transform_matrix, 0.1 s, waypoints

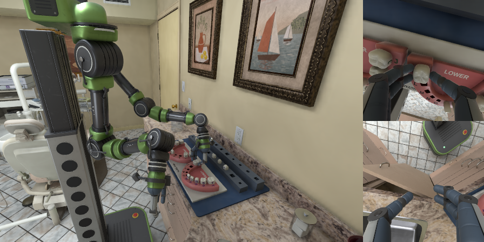R 205 -479 130, 0 1 -100, 49 87 0, 41, tips 0 -29 146, 12 28 146, -12 28 147. L 501 -213 64, -21 9 -97, 13 -98 -12, 30, tips 0 20 142, 12 -27 145, -12 -28 146. Base. Camera 108 -921 634, 35 86 -37, 93 -38 1
right matrix: -0.874 0.487 -0.004 0.205 0.487 0.874 0.007 -0.479 0.006 0.004 -1.000 0.130; gripper: 0.041; thumb: 0.000 -0.029 0.146; index: 0.012 0.028 0.146; middle: -0.012 0.028 0.147
left matrix: 0.969 0.133 -0.207 0.501 0.155 -0.983 0.095 -0.213 -0.191 -0.124 -0.974 0.064; gripper: 0.030; thumb: 0.000 0.020 0.142; index: 0.012 -0.027 0.145; middle: -0.012 -0.028 0.146
base: 0.000 0.000 0.000

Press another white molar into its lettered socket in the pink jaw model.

right matrix: -0.874 0.487 0.004 0.204 0.487 0.874 0.002 -0.479 -0.002 0.004 -1.000 0.131; thumb: 0.000 -0.029 0.145; index: 0.012 0.028 0.147; middle: -0.012 0.028 0.146
left matrix: 0.985 0.055 -0.161 0.507 0.073 -0.991 0.109 -0.209 -0.154 -0.120 -0.981 0.088; gripper: 0.032; thumb: 0.000 0.021 0.142; index: 0.012 -0.028 0.145; middle: -0.012 -0.029 0.146
